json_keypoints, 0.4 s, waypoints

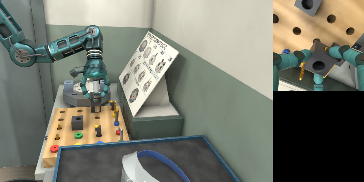R 498 16 990, 0 0 -100, -22 98 0, 38, tips 0 -23 149, 25 15 152, -26 15 152. Base. Camera 636 -767 1387, 3 91 -42, 100 0 6
{"arm": {"points": [497.8, 15.9, 1110.3, 504.1, -12.4, 990.3, 491.6, 44.5, 990.3], "thumb": [0.0, -22.5, 148.7], "index": [25.4, 14.7, 151.5], "middle": [-26.4, 15.3, 151.7]}, "base": [0.0, 0.0, 0.000]}

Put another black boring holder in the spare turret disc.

{"arm": {"points": [457.1, 89.4, 1147.8, 467.4, 73.2, 1027.4, 446.4, 111.1, 1028.3], "thumb": [0.0, -3.5, 138.7], "index": [-10.6, -4.4, 127.5], "middle": [10.6, -4.7, 127.7]}, "base": [0.2, 0.0, 0.001]}
